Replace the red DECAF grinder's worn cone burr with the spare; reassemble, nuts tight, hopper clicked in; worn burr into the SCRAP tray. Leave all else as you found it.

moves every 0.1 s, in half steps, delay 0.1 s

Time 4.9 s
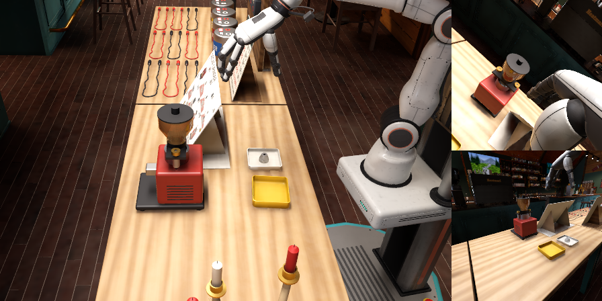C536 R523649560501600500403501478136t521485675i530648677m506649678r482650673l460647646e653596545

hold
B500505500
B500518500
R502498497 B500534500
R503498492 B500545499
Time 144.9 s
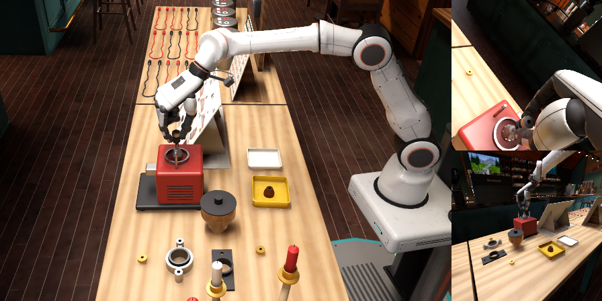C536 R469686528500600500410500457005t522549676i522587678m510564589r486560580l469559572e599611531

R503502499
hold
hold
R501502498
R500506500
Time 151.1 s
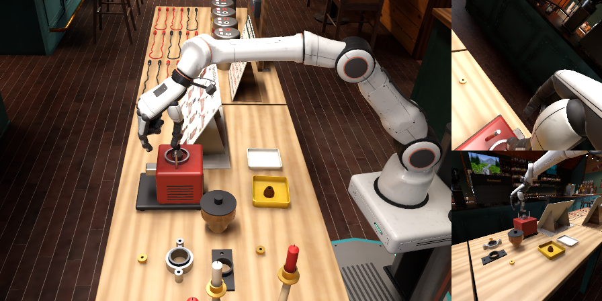C536 R457688520501600500410501457029t530532677i521601678m509561605r486557594l470555585e588620529

R518500535t493500500
R533500523t494495501
R539500501t497492502
R537500483t501490502
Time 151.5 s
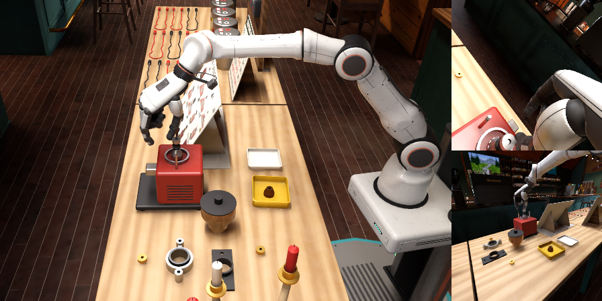C536 R459687527500600500410500457019t519542675i521601678m509561605r486557594l470555585e590618532

R524500466t505489502
R507500455t510493501
R486498458t512500501
R469498471t511509500
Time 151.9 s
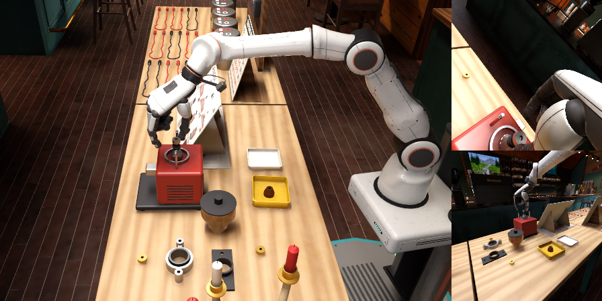C536 R464688523500600500410500457039t515521677i521601678m509561605r486557594l470555585e594614530

R463498495t505514499
R466498516t499514498
R480498535t496510499
R498498541t493504499
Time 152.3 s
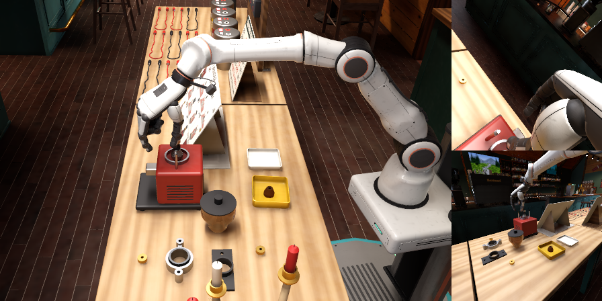C536 R457688520501600500410501457027t529533676i521601678m509561605r486557594l470555585e588620529

R518498535t494499500
R534500521t495495501
R539498501t498492502
R537500483t501489502
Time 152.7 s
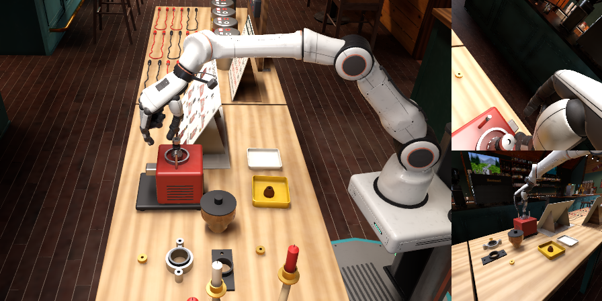C536 R459687527500600500410500457018t519542674i521601678m509561605r486557594l470555585e590618532

R524502466t505489502
R509502456t510492502
R491500459t512500501
R477498469t511508500
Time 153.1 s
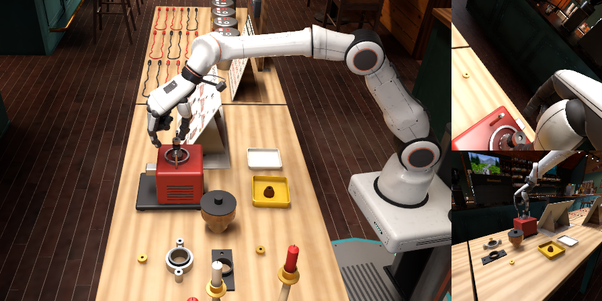C536 R464688523500600500410500457039t515522677i521601678m509561605r486557594l470555585e594614530

R467498489t505512499
R466494505t500512499
R472480506t496509499
R482468510t494507499
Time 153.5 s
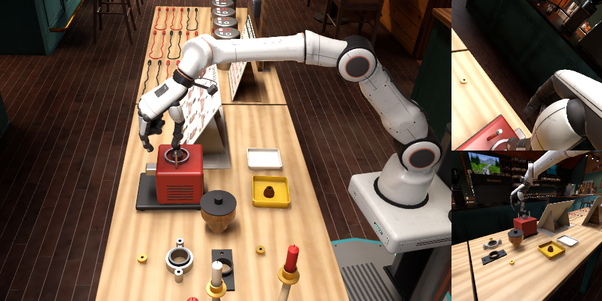C536 R458688519501600500410501457031t529529677i521602678m509561605r486557594l470555585e588619529

R494474532t496501500
R503490556t497498500
R506498544t498497500
R502500515
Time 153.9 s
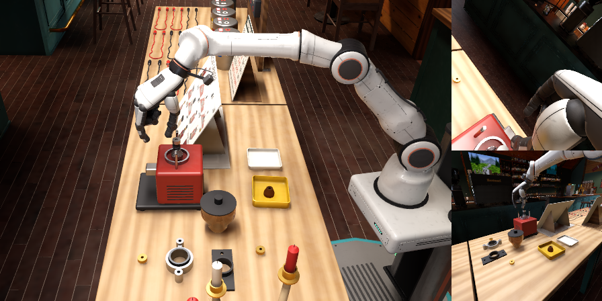C536 R456683526500600500410500457026t523534677i521601678m509561605r486557594l470555585e586622532

hold
hold
R509514496
R516528493
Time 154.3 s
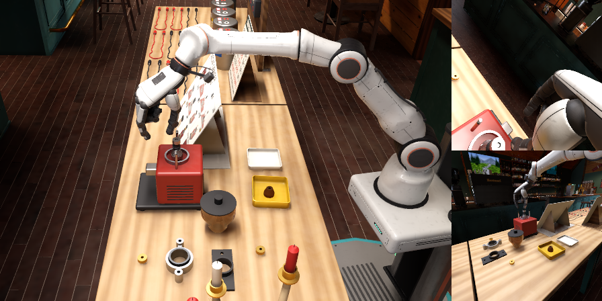C536 R456683528500600500410500457028t522532676i521601678m509561605r486557594l470555585e586622532

R524522496
R533504500
R537498490t502497501
R533498478
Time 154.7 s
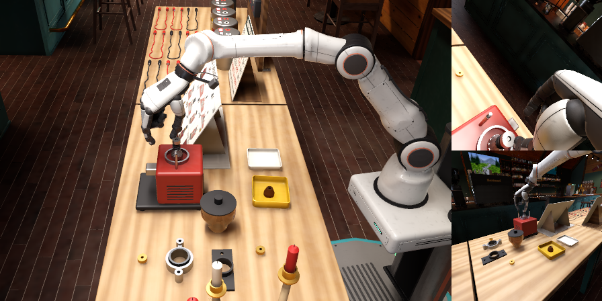C536 R460688528500600500410500457025t519535676i521601678m509561605r486557594l470555585e591617532

R520498465t506497501
R504498460t508501500
R486498463t508506500
R475498472t506511499
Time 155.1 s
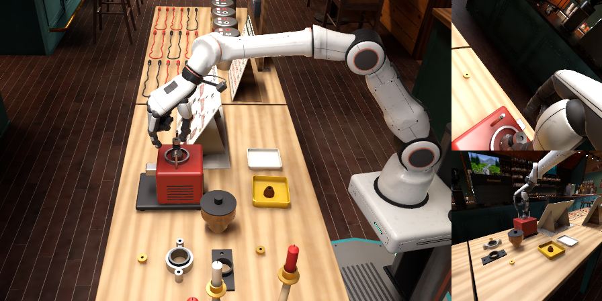C536 R464688523500600500410500457038t519522677i521601678m509561605r486557594l470555585e594614530

R468496491t501513499
R466494505t498510498
R475480506t496506499
R484466507t496502499
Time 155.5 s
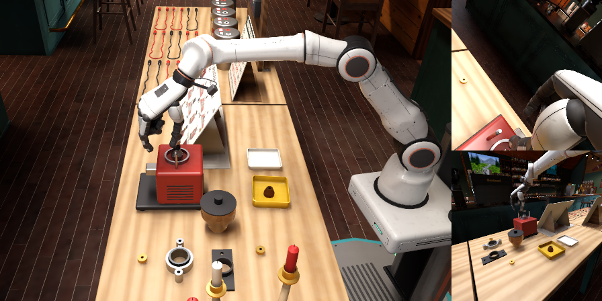C536 R458688519500600500410501457026t526534677i521602678m509561605r486557594l470555585e588619529

R495472530t497497501
R504494557t498496501
R511518542t499496501
R514528511
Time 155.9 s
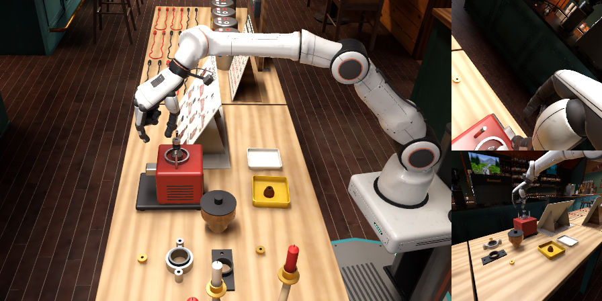C536 R456683526500600500410500457026t522534677i521601678m509561605r486557594l470555585e586621532

R524520496
R533504497
R537498490
R531498477t504497500
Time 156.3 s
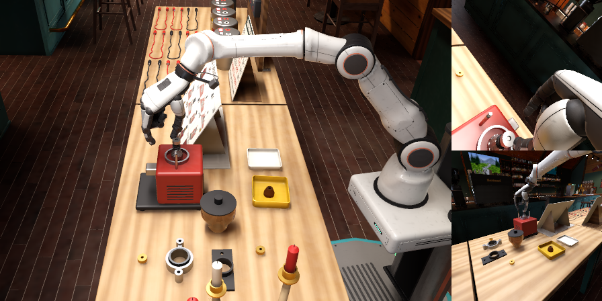C536 R460688528500600500410500457026t518534676i521601678m509561605r486557594l470555585e591617532

R518498464t506498500
R505498458t508501500
R488498462t509506500
R476498471t509512499
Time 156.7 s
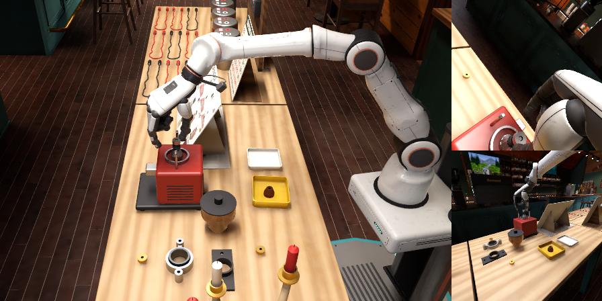C536 R464688523500600500410500457039t517522677i521601678m509561605r486557594l470555585e594614530

R466498486t505517499
R465494504t499513498
R475480506t497506499
R489468503t496499500
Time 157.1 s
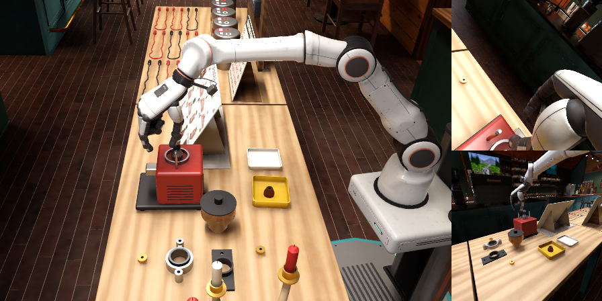C536 R457688519500600500410501457025t527535676i521602678m509561605r486557594l470555585e588619529

R508474505t496496501
R527490517t497495501
R545498526
R554498531
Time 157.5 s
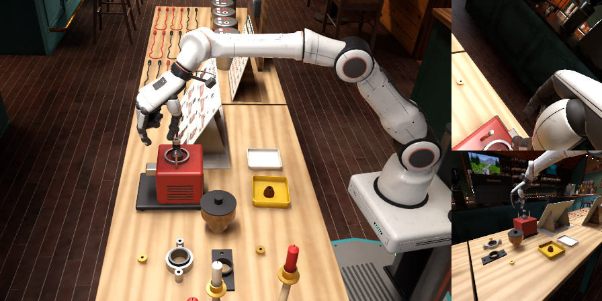C536 R458683521500600500410500457027t522534677i521602678m509561605r486557594l470555585e589618530

R548498528
R534498517
R518498509
hold
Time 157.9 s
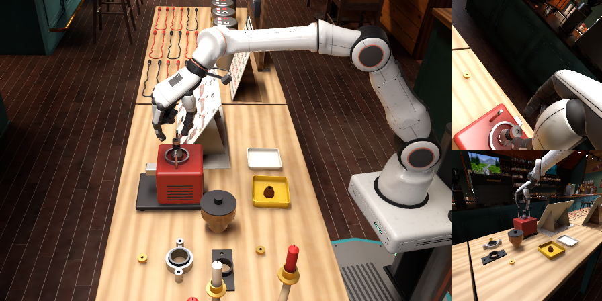C536 R468683527499600500410499457028t522532677i521601678m509561605r486557594l470555585e598611531

hold
hold
Rt500498500i500502500m500500501
Rt499488502i501513502m499501512
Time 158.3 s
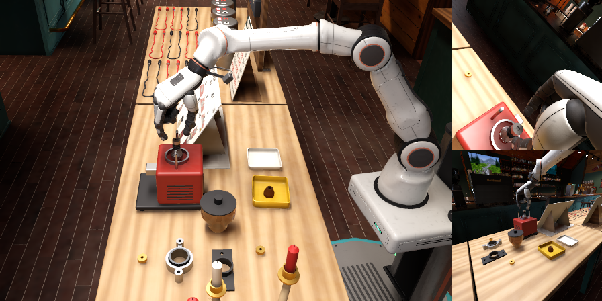C536 R468683527500600500410500457028t522532677i521601678m509561605r486557594l470555585e598611531

Rt499472502i504529502m497520548
Rt500460500i509539500m498551567
Rt501467497m498580555
Rt501478497i508518497m502560525
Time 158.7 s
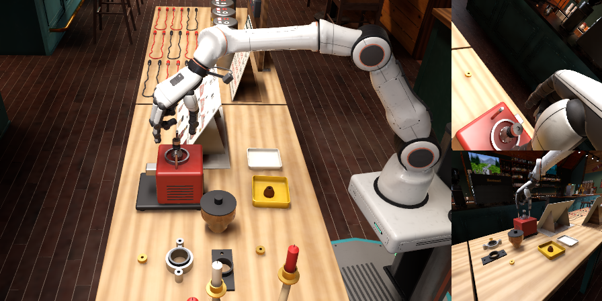C536 R468683527500600500410500457077t521506679i525631681m506578653r486557594l470555585e598611531

Rt500490498m503540504
hold
hold
Rm500503500
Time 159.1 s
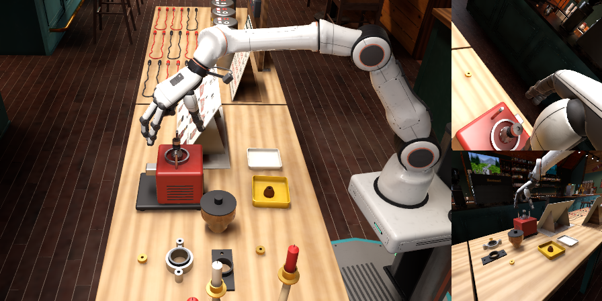C536 R468683527500600500410500457136t521484675i533648677m509646678r486557594l470555585e598611531

R503502499t500507501i500491501m500494500
R503508499t500513502i500486501m500489500
R503514499t500516501i500486501m500489500
R502516501t500513500i500488500m500488500
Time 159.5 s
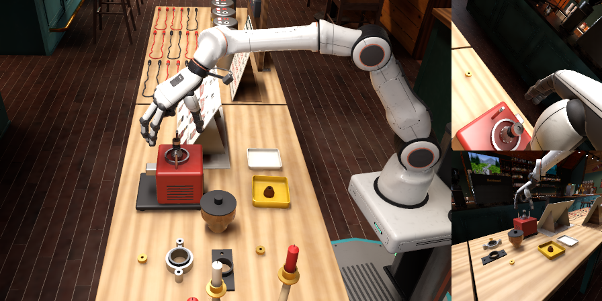C536 R468684527500600500410500457129t521491676i533639678m509643678r486557594l470555585e598611531

R502514501t500510500i500489500m500488500
R502510501t500511500i500489500m500488500
R503506499t500513500i500489500m500488500
Rt500511500i500489500m500488500
